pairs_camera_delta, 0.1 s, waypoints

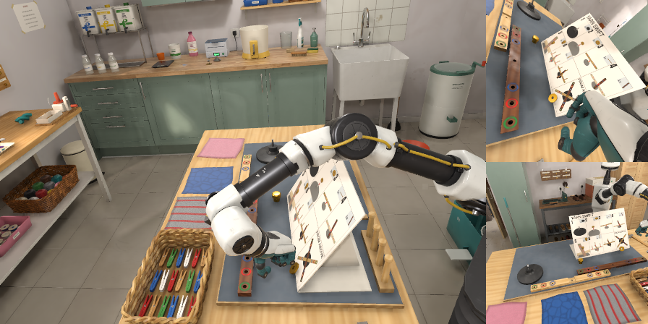R 73 257 778, 13 88 47, 70 -41 58, 8, tips 16 30 108, 18 63 108, 6 43 70, -10 41 62, -22 40 56. Base. Camera 770, -10 -85 -51

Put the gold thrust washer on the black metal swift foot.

position x=+18 y=+6 z=+53 rotation rx=-9.3 ry=-13.4 rz=-19.7 grip=+21 thumb thumb_x=+0 thumb_y=-13 thumb_z=-1 index index_x=-2 index_y=+14 index_z=-1 middle middle_x=+0 middle_y=+0 middle_z=+4 ring ring_x=+0 ring_y=-1 ring_z=+3 little little_x=+0 little_y=+0 little_z=+2 | base forward=+0 left=+0 turn_left=+0.0
